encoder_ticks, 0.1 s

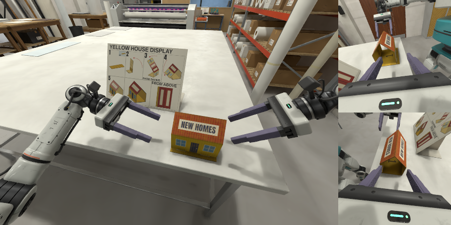R joints 96 80 -98 110 -48 56 -60, 443 -222 1035, 19 74 -65, 97 -24 1, 90. L joints 40 29 -23 88 -71 91 -65, 450 57 1035, -21 -92 -34, -97 23 -2, 90. Torso joints 386. Base. Head 0 41. Camera 154 0 1362, 75 0 -66, 0 -100 0
3140,2957,934,3294,1497,2688,1362,90,2503,2374,1784,3051,1242,3086,1307,90,386,0,0,2048,2047,2519

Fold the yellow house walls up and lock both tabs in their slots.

3148,2972,942,3319,1494,2697,1382,93,2513,2380,1790,3048,1251,3096,1314,90,386,0,0,2048,2047,2519
